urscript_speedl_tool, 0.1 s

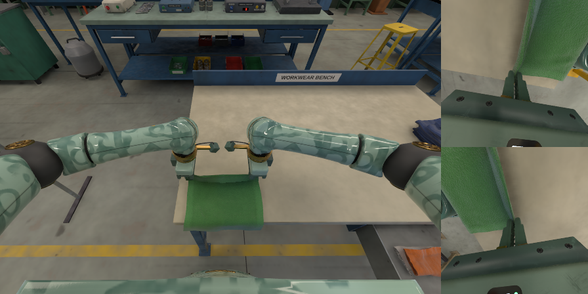R 109 538 305, -1 100 0, 0 0 100, 4. L -103 538 304, -2 100 0, -2 0 -100, 4. Base. Head 0 52. Camera 1419, 0 78 62, 100 0 0

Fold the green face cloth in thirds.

speedl(in_tool([-0.001, 0.029, 0.012, 0.00, 0.00, 0.00]), a=5) # right
rq_move(255) # right
speedl(in_tool([-0.005, -0.029, 0.011, 0.00, 0.00, 0.00]), a=5) # left
rq_move(255) # left
set_base([0.000, 0.000, 0.00])
set_head([0.00, 0.00])
